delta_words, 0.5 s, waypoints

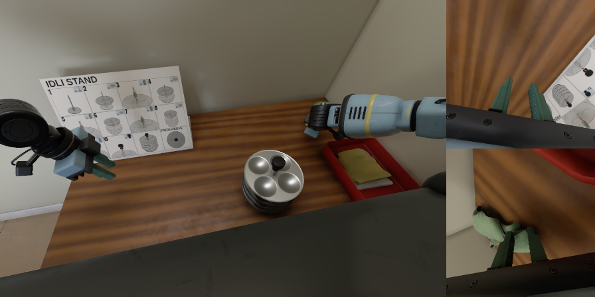R 391 541 521, 39 74 55, -44 67 -60, 23. L -314 422 240, 24 97 10, -35 -1 94, 29. Base. Camera 566, 0 80 60, 100 0 0

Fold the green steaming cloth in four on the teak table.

R right 1 down 1 away 2 tipnear 1 tipleft 1 close 5 L right 0 cw 1 B500500500
